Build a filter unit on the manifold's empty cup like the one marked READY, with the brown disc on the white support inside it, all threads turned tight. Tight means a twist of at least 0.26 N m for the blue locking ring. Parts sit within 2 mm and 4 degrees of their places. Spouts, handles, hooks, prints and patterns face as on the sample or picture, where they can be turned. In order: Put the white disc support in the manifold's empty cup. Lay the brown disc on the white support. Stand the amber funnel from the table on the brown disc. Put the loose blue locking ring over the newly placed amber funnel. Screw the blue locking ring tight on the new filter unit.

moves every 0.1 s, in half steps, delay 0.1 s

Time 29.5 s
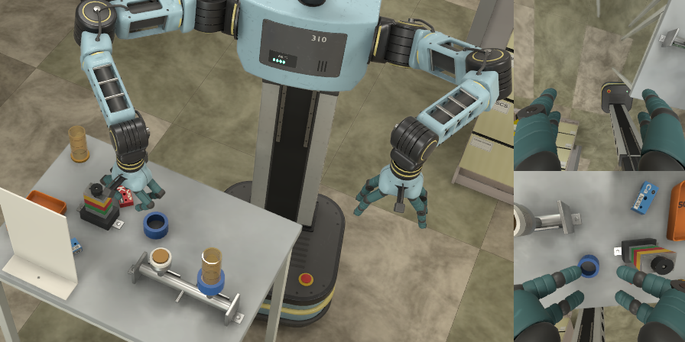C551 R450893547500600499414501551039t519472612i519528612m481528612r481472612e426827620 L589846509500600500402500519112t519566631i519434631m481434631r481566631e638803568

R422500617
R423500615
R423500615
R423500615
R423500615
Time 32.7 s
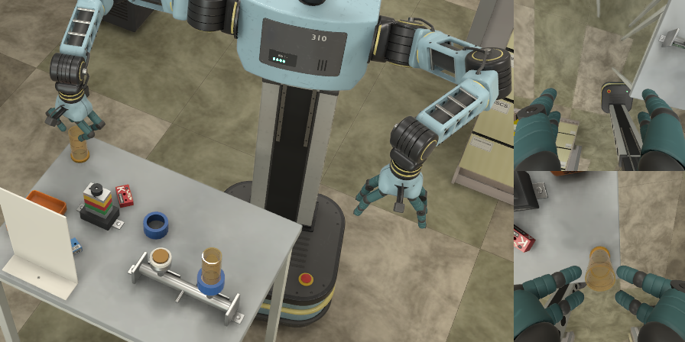C551 R413906601500600500414500551039t519472612i519528612m481528612r481472612e431844675 L589846509500600500402500519112t519566631i519434631m481434631r481566631e637803568

R503532504
R502522501
R502512501
R502506501
hold
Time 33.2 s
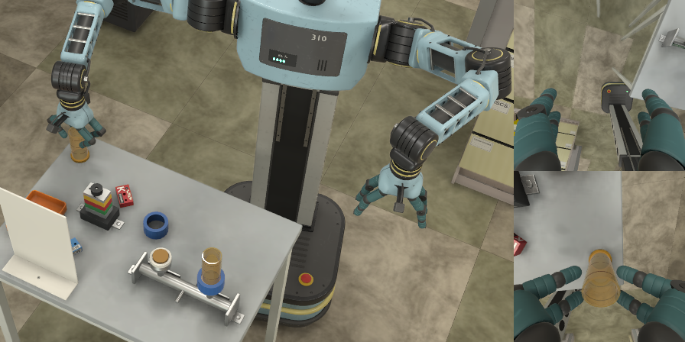C551 R413911601500600500414500551039t519472612i519528612m481528612r481472612e430844675 L589846509500600500402500519112t519566631i519434631m481434631r481566631e637803568

hold
Rt500503497i500497497m500497497r500502497
hold
Rr500503498
Rt500504499i500496499m500496499r500504499
Rt500505499i500495499m500496499r500504499
Rt500505500i500495500m500495500r500504500
Rt500505500i500495500m500495500r500506500
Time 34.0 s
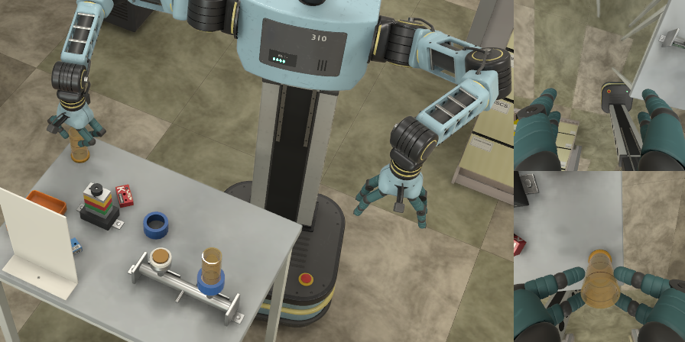C551 R413911601500600500414500551028t519478609i519522609m481523609r481477609e430844675 L589846509500600500402500519112t519566631i519434631m481434631r481566631e637803568

Rt500500501i500500501m500495500r500505500
Rt500499500i500501500m500497500r500505500
Rt500502498i500496498m500497498r500502498
Rt500505497i500493496m500495496r500504496
Rr500504496
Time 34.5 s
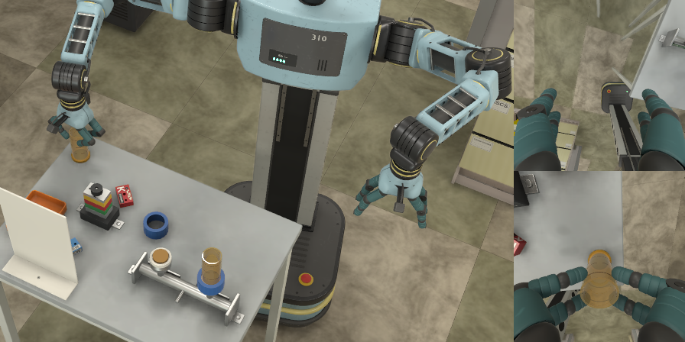C551 R413911601500600500414500551024t519480609i519520609m481519609r481481609e430844675 L589846509500600500402500519112t519566631i519434631m481434631r481566631e637803568

Rr500505497
Rm500496498
hold
Rr500504498
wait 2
R502494501
R502488501
R506476497
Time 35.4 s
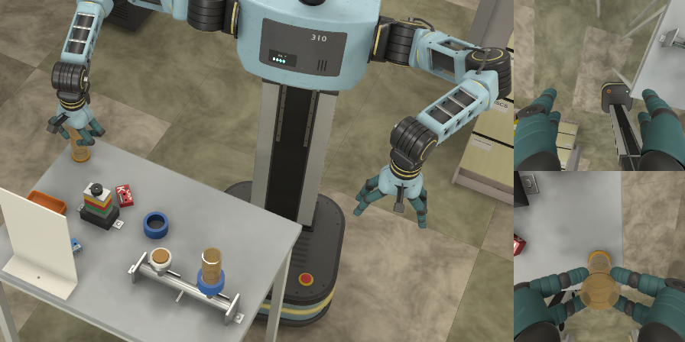C551 R413910601500600500414500551022t519481608i519520609m481519608r481481609e430843675 L589846509500600500402500519112t519566631i519434631m481434631r481566631e637803568

R511462488
R520446475
R530430457
R541418440
R551410425
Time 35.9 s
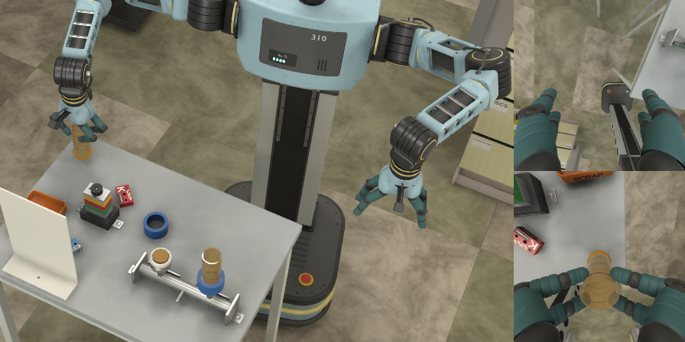C551 R417900595500600500414500552022t519481608i519520609m481519608r481481609e428842671 L589846509500600500402500519112t519566631i519434631m481434631r481566631e637803568

R557406415i500494497m500495497r500505497
R562404408t500504498i500493496m500494497r500506497
R564408405
R566418401
R568434398
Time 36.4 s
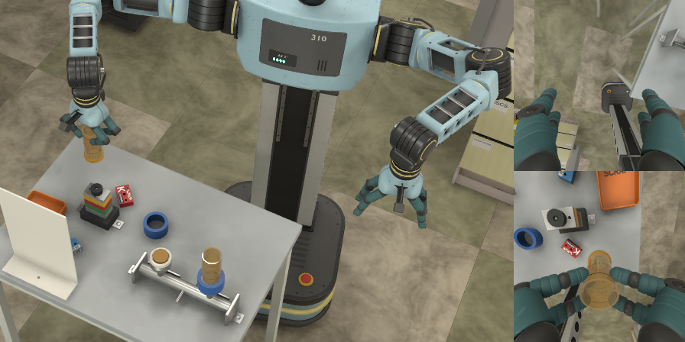C551 R428881576500600500414500551022t519481608i519519608m481518608r481482608e423834652 L589846509500600500402500519112t519566631i519434631m481434631r481566631e637803568

R572450393
R576468386e510446374
R579482381
R580492379
R581496378
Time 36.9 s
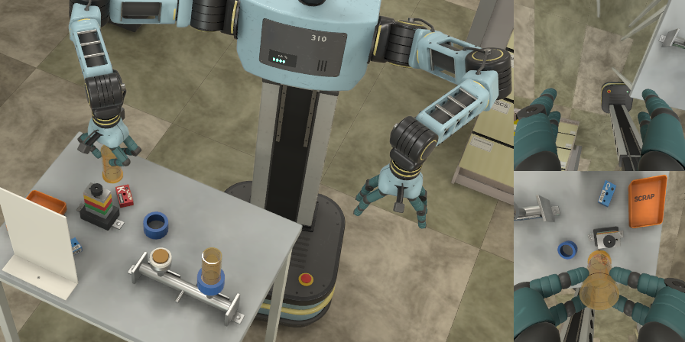C551 R443875553500600501414500551022t519481608i519519608m481518608r481482608e425824627 L589846509500600500402500519112t519566631i519434631m481434631r481566631e637803568

R581502378497500501500
R582502376
R581504378
R581506378
R575508384
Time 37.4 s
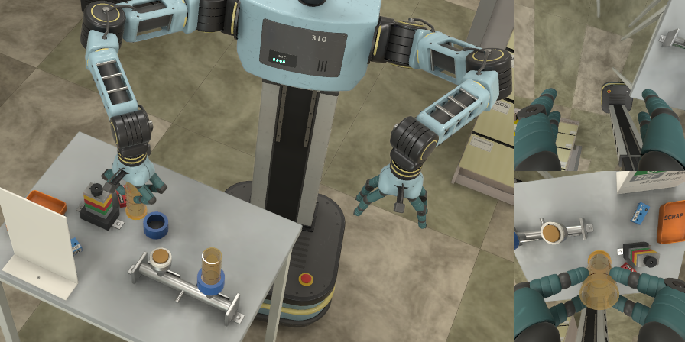C551 R459875528500600501414499552022t519481608i519519608m481518608r481482608e438820602 L589846509500600500402500519112t519566631i519434631m481434631r481566631e638803568

R569512392
R558514411
R545516431
R528514456
R512514477
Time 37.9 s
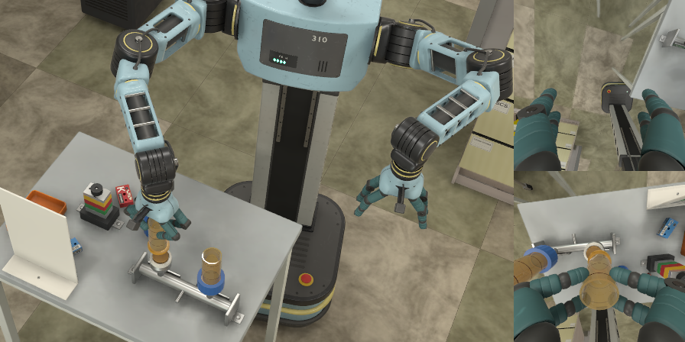C551 R471878510500600501414500551022t519481608i519519608m481518608r481482608e455823586 L589846509500600500402500519112t519566631i519434631m481434631r481566631e638803568

Ri500494497m500495497r500505497
Rt500503499i500496498m500496498r500504498
R499502502
hold
hold
hold
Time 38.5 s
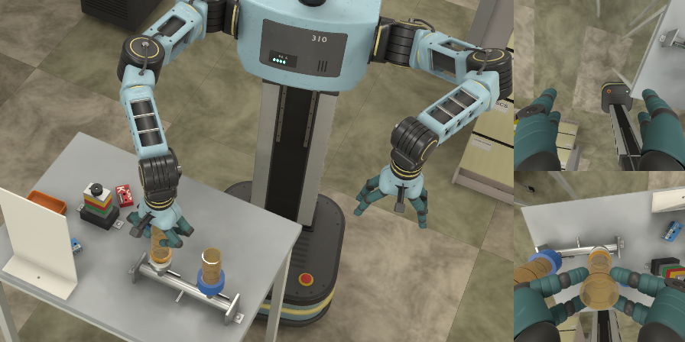C551 R471879509500600500414500551022t519481609i519519609m481518608r481481609e457824585 L589846509500600500402500519112t519566631i519434631m481434631r481566631e638803568

hold
hold
R497498505
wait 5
R500500504
R498502504
R499504502
